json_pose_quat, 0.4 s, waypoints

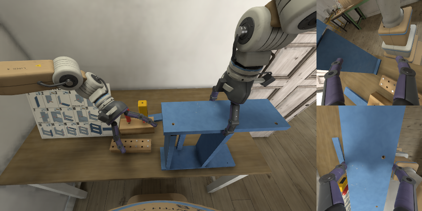R 328 -196 363, 1 -3 -100, -100 -1 -1, 103, tips 0 -60 146, 0 59 147. L 314 62 263, -49 -64 -59, -38 77 -51, 126, tips 0 75 146, 0 -74 147. Base. Camera 94 -3 675, 66 -2 -75, -4 -100 0
{"right": {"position": [0.328, -0.196, 0.363], "rotation": [0.006, 0.712, -0.702, 0.016], "gripper": 0.103, "thumb": [0.000, -0.060, 0.146], "index": [0.000, 0.059, 0.147]}, "left": {"position": [0.314, 0.062, 0.263], "rotation": [0.312, 0.099, -0.887, 0.325], "gripper": 0.126, "thumb": [0.000, 0.075, 0.146], "index": [0.000, -0.074, 0.147]}, "base": [0.000, 0.000, 0.000]}

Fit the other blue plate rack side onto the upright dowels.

{"right": {"rotation": [0.010, 0.712, -0.702, 0.013], "gripper": 0.084, "thumb": [0.000, -0.061, 0.146], "index": [0.000, 0.060, 0.148]}, "left": {"rotation": [0.310, 0.099, -0.888, 0.326]}}
